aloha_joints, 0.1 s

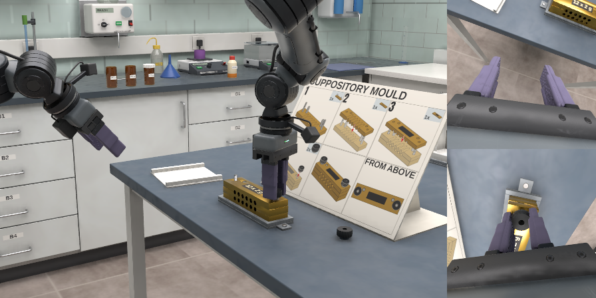R joints 35 26 -54 59 -63 -41 8, 472 -238 70, 0 0 -100, -100 4 0, 25. L joints 29 32 -114 109 61 -59 -141, 302 57 160, 64 -17 -75, -26 -97 0, 64. Torso joints 723. Base. Camera -487 -761 438, 80 54 -25, 56 -83 0
[0.509, 0.551, -1.991, 1.906, 1.070, -1.034, -2.459, 0.68, 0.605, 0.462, -0.941, 1.023, -1.097, -0.707, 0.142, 0.27, 0.723, 0.000, 0.000, 0.000]

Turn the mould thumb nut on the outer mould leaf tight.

[0.509, 0.549, -1.991, 1.904, 1.070, -1.034, -2.458, 0.68, 0.542, 0.437, -0.801, 1.024, -1.096, -0.794, 0.495, 0.17, 0.723, 0.000, 0.000, 0.000]
